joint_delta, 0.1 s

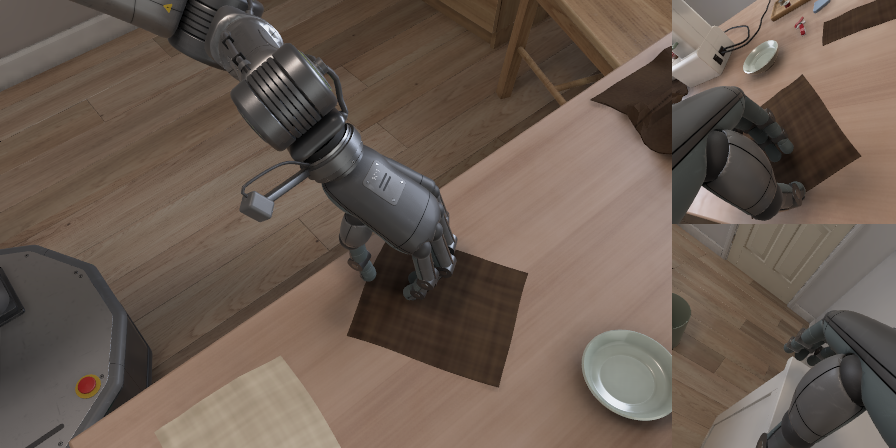R joints 37 54 98 -130 94 -163, 687 -495 945, 0 0 -100, 100 0 0, 114, tips 18 -13 147, 25 124 148, 5 125 149, -15 125 145, -33 123 122. L joints 12 48 110 26 -88 44, 591 540 761, 0 0 -100, -87 -49 0, 35, tips 18 -29 148, 25 -82 149, 5 -82 149, -15 -83 145, -33 -86 130. Torso joints 614. Camera 871 282 1370, -50 34 -80, 62 79 -5

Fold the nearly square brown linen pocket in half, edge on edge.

L498493494493506496500t500500500i500500500m500501500r500500500l500500500
